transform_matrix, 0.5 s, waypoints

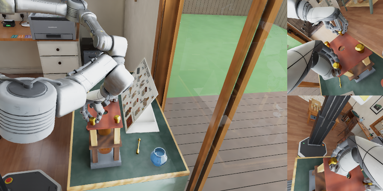R 510 -178 287, 0 -1 -100, -81 58 0, 18, tips 16 33 133, 26 67 135, 6 67 134, -11 44 65. L 608 -35 288, 1 0 -100, 10 100 0, 18, tips 16 -33 134, 26 -66 135, 7 -68 135, -11 -44 64. Base. Camera 518 -844 866, 23 79 -57, 97 -21 9
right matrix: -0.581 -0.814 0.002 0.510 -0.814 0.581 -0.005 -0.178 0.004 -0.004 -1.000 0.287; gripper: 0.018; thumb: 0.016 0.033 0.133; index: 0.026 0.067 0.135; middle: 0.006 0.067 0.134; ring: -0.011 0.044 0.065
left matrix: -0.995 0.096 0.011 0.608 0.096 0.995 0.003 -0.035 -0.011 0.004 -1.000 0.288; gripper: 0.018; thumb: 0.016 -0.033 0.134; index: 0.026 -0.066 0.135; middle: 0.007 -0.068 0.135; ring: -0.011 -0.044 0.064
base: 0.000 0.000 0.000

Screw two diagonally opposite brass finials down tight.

right matrix: -0.999 -0.034 0.003 0.510 -0.034 0.999 -0.006 -0.180 -0.003 -0.006 -1.000 0.285; gripper: 0.004; thumb: 0.017 0.055 0.125; index: 0.024 0.055 0.131; middle: 0.006 0.057 0.130; ring: -0.011 0.046 0.060
left matrix: -0.519 0.855 0.004 0.607 0.855 0.519 -0.001 -0.037 -0.003 0.003 -1.000 0.286; gripper: 0.003; thumb: 0.018 -0.057 0.125; index: 0.024 -0.055 0.132; middle: 0.006 -0.056 0.130; ring: -0.011 -0.046 0.060
